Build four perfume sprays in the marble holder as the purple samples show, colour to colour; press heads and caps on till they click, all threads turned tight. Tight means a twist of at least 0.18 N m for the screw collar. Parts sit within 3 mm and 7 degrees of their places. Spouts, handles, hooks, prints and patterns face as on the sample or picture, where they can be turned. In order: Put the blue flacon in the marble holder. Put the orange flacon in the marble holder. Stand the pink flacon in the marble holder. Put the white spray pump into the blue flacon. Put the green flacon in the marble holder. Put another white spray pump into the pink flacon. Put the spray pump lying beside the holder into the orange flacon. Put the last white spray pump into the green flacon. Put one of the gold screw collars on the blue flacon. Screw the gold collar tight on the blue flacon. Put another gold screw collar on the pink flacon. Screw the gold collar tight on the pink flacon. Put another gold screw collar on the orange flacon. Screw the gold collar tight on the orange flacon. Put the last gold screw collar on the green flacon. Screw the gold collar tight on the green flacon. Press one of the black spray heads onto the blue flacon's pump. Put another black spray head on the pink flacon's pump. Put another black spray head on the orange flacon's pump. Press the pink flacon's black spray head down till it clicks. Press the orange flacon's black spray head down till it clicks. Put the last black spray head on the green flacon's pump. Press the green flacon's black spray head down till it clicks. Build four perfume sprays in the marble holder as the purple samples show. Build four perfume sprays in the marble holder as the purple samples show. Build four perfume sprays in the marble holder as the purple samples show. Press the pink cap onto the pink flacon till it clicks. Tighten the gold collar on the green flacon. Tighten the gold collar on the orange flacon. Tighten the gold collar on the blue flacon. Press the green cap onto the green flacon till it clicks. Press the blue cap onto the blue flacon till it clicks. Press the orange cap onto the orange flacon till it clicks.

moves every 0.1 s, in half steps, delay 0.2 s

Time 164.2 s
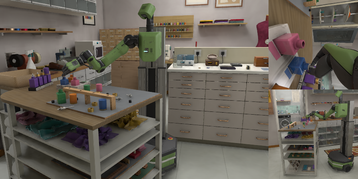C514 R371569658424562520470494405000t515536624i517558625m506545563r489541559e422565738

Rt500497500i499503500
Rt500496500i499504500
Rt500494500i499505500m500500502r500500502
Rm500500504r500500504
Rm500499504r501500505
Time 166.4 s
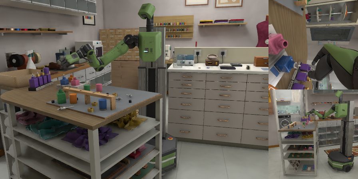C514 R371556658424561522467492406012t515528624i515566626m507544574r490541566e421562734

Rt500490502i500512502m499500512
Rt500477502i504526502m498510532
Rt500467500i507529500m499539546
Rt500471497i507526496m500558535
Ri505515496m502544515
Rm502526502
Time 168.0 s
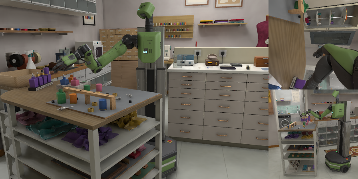C514 R372556631423561518471492405096t515488623i523603625m506606626r490541566e419562713

B524500506
B508500505
B500500516
B499500532
B500500550
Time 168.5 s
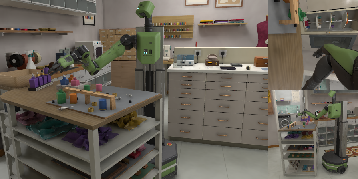C514 R373556612422561516474492404096t515488623i523603625m506606626r490541566e417562692

R504504491 B500500563
R503500495 B500500570
B500500570
R502496501500500500500 B500500564
R500500500 B500500554
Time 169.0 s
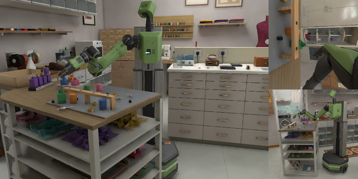C514 R399556584421561500493492401096t515488623i523603625m506606626r490541566e426562673

B500500538
B500500520
R498500503
R496500502
hold
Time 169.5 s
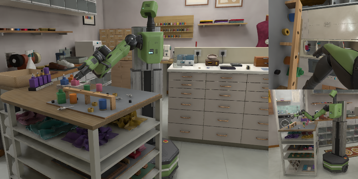C514 R422556567422561489508492401096t515488623i523603625m506606626r490541566e436562656

R500500500500500500500
hold
hold
hold
R492500497498506496500t500501501i501500500m500499500
R485500494495512489500t500509501i501492500m500490500
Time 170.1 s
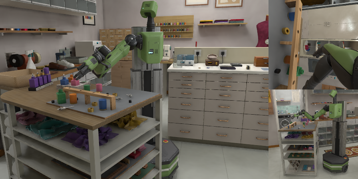C514 R421556568421561489507492401096t515488623i523603625m506606626r490541566e436562657

R475502490494518484500t500513501i500490500m500489500
R472502488492522480500t500513501i500491499m500489500
R468502487489524478500i500491500m500488500
R465502488487526476500i500496500m500495500
R464504489489528478500t500503499i500496500m500495500
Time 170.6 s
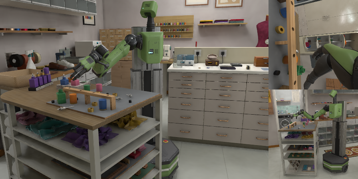C514 R416557566427568496495488401078t515500626i524592626m506595625r490541566e437560654

R465502490489528478500t500499500
R470504491489528478500t501504500i500496499m500494499r500500498
R471504492489528478500t500502500i500499500m500499500r500500501
R470504494489528478500i500501500r500500501
R470504494489528478500i500501500m500501500
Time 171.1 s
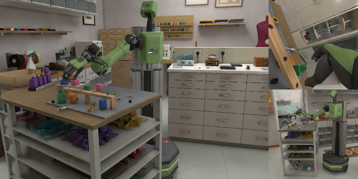C514 R408558563443582504468482407065t515505625i524585625m506585625r490541565e438556649

R472504495489528478500t500505500i500497500m500497500r500500498
R475504494489528478500t500499500i500499500m500499500r500499500
R475506497489530478500t500504500i500498500m500498500r500500499
R477506498488530479500t500499500i500502500m500502500r500500501
R478506500488530479500
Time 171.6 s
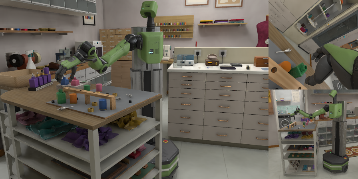C514 R402560562463592507443483420060t515509625i524583625m506583625r490540565e439550644

R480506498490528479500
R481510499490528479500i500501500
R484512501491528481500
R486514502493526483500
R489516502494524484500
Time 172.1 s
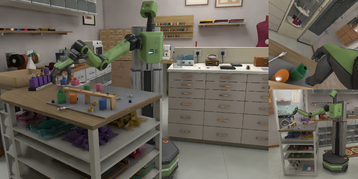C514 R397562561483598505421490439062t515508625i524585625m506585625r490540566e440545640

R492518501495520487500
R494516501495518489500
R496514499496514492500
R497512500496510495500
hold
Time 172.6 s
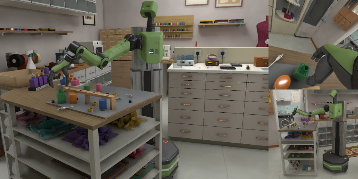C514 R395566561497600502410498457063t515508625i524585625m506585625r490540566e441542638

hold
R500500500500500500500
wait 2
R502510497
R506524495500498500500
R509534491
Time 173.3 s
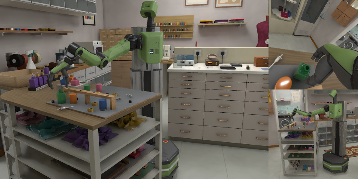C514 R394568561500600500408500461063t515508625i524585625m506585625r490540566e441541638

R507534490
R505532493
R502528497500500500500
R501522498
R501516498
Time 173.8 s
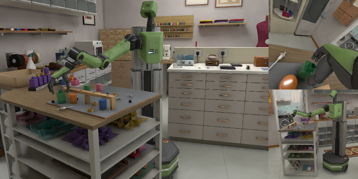C514 R396575559500600500408500460063t515508625i524585625m506585625r490540566e442544638

R500510500
R500504500
hold
hold
Rt500506500i500491500m500492500
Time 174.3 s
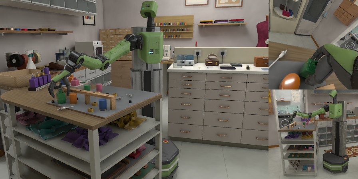C514 R396579559500600500408500460063t515508625i524585625m506585625r490540566e443545638

Rt500510500i500488500m500488500
Rt500510500i500488500m500488500
Rt500510500i500495500
Rt500505500i500495500m500501500
Rt500503499i500498500m500497499
Rt501510498i499494499m500492498r500500498
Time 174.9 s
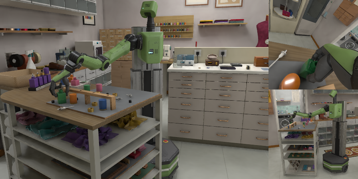C514 R396579559500600500408500460042t515517625i524573626m506574626r490540566e443545638

Rt502517496i499490498m500489497r500500497
Rt502519496r500500497
Rt501522495i499488497m499488496r500500497
Rr500500497
Rm499488497r500500497
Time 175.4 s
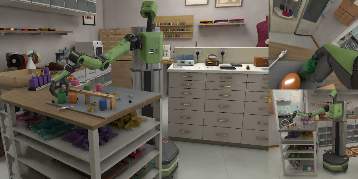C514 R396579559500600500408500460039t515518624i524571626m507573625r490540563e443545638

Rr500500497
R500490500
R500474500r500501497
R500452500500498500500
R500434500498496499500
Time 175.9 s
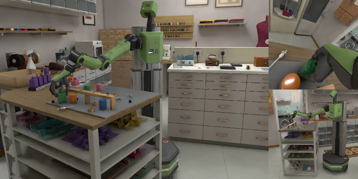C514 R396578559500600500408500460039t515518624i524571625m506572626r490540558e443545638

R500426500r500501499
R502430501498496499500
R500450503
R502474501
hold
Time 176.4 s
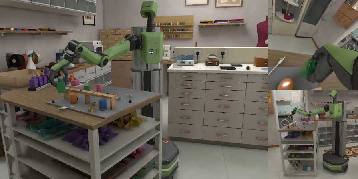C514 R396562559501600499410500457039t515518624i524571625m506572626r490542556e442539637

R500500500500500500500
R500500500
R500494500
R502482501e500484500
R502466501e500468500
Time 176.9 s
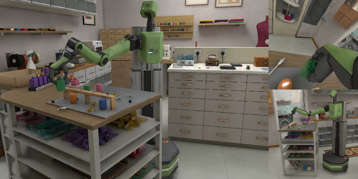C514 R396561559501600499410500457039t515518624i524571625m506572626r490542556e442538636

R500452500e500454500
R500442500e498448499
R500440500e498448499
R500448500e500452500
R502452501e500454500
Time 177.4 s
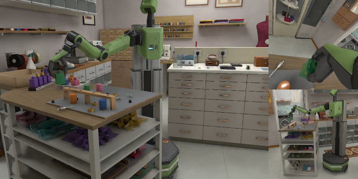C514 R396550559501600498410500457039t515518624i524571625m506572626r490542556e442529636

R502452501e500454500
R501456498e500456500
R501472498e502466501
hold
hold
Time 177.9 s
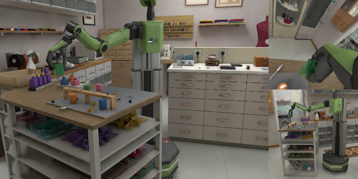C514 R396538559501600498410500457039t515518624i524571625m506572626r490542556e441517636

hold
hold
Rt500521495r500501500
B500500499
B500500494
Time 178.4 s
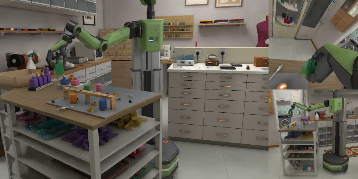C514 R396538559501600499410500457039t515518624i524571625m506572626r490542556e442515636

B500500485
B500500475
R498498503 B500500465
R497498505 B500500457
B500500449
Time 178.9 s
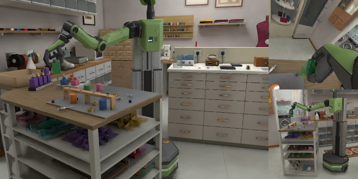C514 R388538565501600499408500461039t514518624i524571625m506572626r490543556e438515639

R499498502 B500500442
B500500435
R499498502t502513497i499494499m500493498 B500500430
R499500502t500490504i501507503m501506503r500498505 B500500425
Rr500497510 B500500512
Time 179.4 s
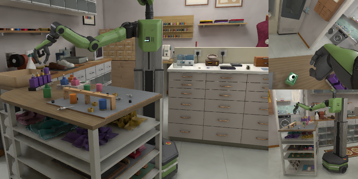C514 R358538597501600499402500480009t515537620i523560623m506561622r490543556e423515658

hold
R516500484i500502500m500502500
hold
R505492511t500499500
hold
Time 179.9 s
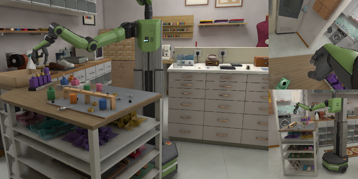C514 R359539595500600499402500480027t515526624i524568626m506568625r490540566e422515660

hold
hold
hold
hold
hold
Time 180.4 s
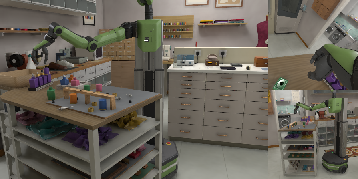C514 R357538597501600499402501481027t515526624i523568625m506568625r490540566e421515661

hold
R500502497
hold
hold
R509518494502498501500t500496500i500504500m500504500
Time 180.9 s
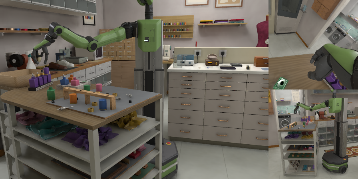C514 R357538598501600499402500481027t515526624i523568625m506568625r490540566e421515661

R517542483503494502500t500487500i500513500m500513500
R528570473503490502500t500483500i500517500m500516500
R536584469505488503500i500512500m500512500
R537588475503488502500
R535582481503490502500
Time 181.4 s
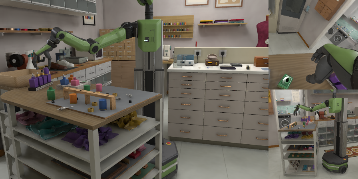C514 R361548594499600501403499476056t515512624i523583626m506582625r490540566e423519661

R529572486502492501500
R524562490502494501500
R515548493500496500500
R511536495500496500500
R507520497
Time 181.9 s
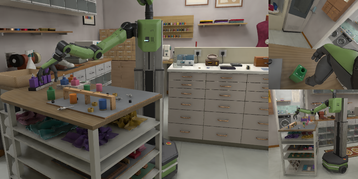C514 R369567590498600503405499469062t515508624i524585626m506585625r490540566e428529662

hold
hold
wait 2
R502512497498500499500
R505524493
R506534492497500498500
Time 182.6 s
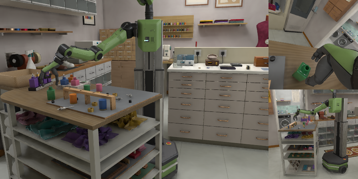C514 R370570590498600503405499467062t515508624i524585626m506585625r490540566e429531662

R506534492497500498500
R505532493
R502528497498500499500
R501522498
R501518498
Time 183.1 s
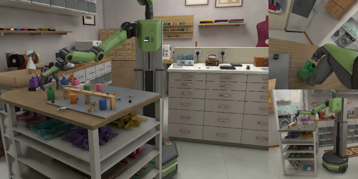C514 R371578588499600501406500467062t515508624i524585626m506585625r490540566e431533661

R500510500500500500500
R500504500
hold
hold
Rt500510500i500492500m500492500
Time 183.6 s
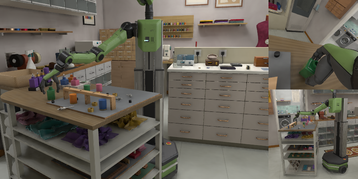C514 R371582588500600500406500467062t515508624i524585626m506585625r490540566e431533661

Rt500514500i500489500m500488500
Rt500513500i500488500m500488500
Rt500506500m500493500
Rt501503499i500498499m500500499
Rt501511497i499496498m500498498r500500497
Rt502519495i499492498m500494497
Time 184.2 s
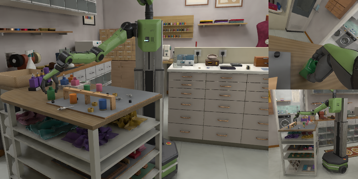C514 R371582588500600500406500467041t515518625i524575626m506574626r490540566e431533661

Rt501517496r500500497
Rt501518496i499488498m499490498r500500497
hold
Rr500500497
Rm500491498r500501497
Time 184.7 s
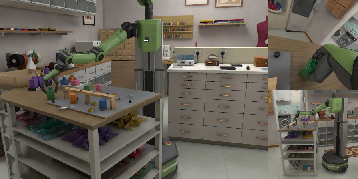C514 R371582588500600500406500467039t515521624i524575625m506574625r490540561e431533661

hold
R501490498
R501476498r500501498
R500458497
R498442499502502501500
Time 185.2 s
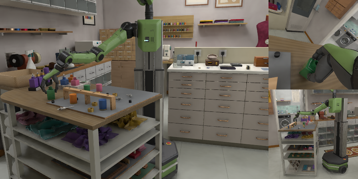C514 R371581588500600500406500467039t515520624i524575625m506574625r490541558e431533661

R500426500r500501499
R500414500
R502410501
R502408501
R502414501
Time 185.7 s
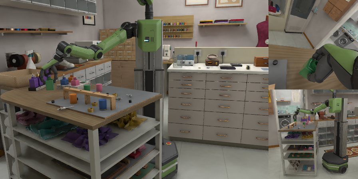C514 R371564587499600501405500468039t515520624i524575625m506574625r490543556e429529660

R500420500498498499500
R502428501
R500436503
R500454503500498500500
R500478503
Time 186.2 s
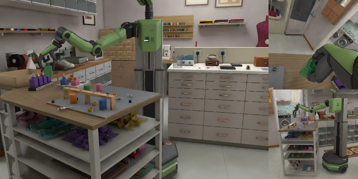C514 R371544587500600500406500467039t515520624i524575625m506574625r490543556e427522658

R502494501500500500500
hold
hold
B500500497
B500500490
B500500479
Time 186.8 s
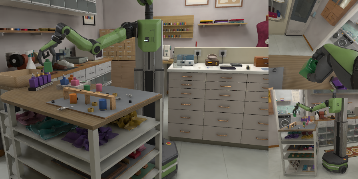C514 R371539588500600500406500467039t515520624i524575625m506574625r490543556e427519657

B500500468
R498498503 B500500457
R498498503 B500500448
R498498503 B500500439
B500500432
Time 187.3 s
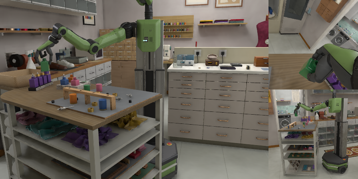C514 R360539601500600500403500474039t515520624i524575625m506574625r490543556e421519666

R499498502 B500500425
B500500420
R500498503 B500500417
B500500415
B500500415
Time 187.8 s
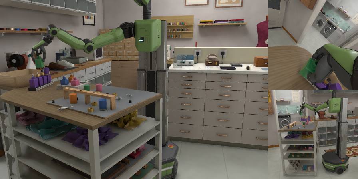C514 R334539646500600500400500499039t515520624i524575625m506574625r490543556e409519694

B500500415
B500500418
B500500422
R503498500500500500500 B500500428
B500500436
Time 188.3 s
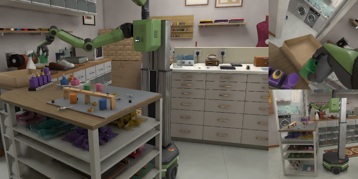C514 R319539708500600500404500529039t515520624i524575625m506574625r490543556e404519731

B500500444
R502498497 B500500453
B500500462
R501500496 B500500473
Rt503518496 B500500484
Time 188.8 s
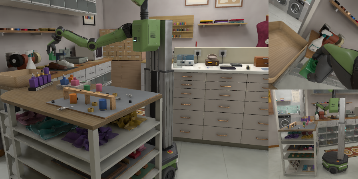C514 R319539754500600500413500549039t515520624i524575625m506574625r490543556e408519758

R501500496 B498500494
R501498496 B489500499
B475500501
B460500501
B448500500
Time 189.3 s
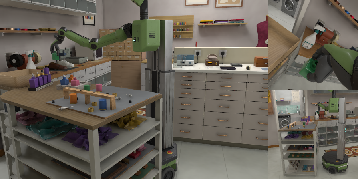C514 R322540765500600500415500553039t516520624i524575625m506574625r490543556e411519765

B440500500
Rt501519496m500491497 B437500499
R498498499500500500500 B437500500
B442500500
B450500500
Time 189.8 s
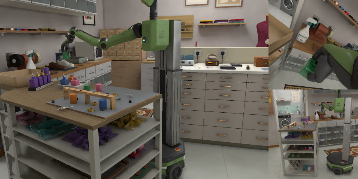C514 R343539781500600500415500553039t516520624i524575625m506574625r490543556e432519780

R500500497 B462500499
B476500499
B491500501
B499500509
B502500521
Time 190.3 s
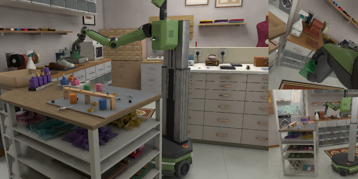C514 R362539795499600499415500553039t515520624i524574625m507573625r490543556e451519794

R501500496 B500500536
R505496496 B500500548
B500500559
B500500568
B500500575
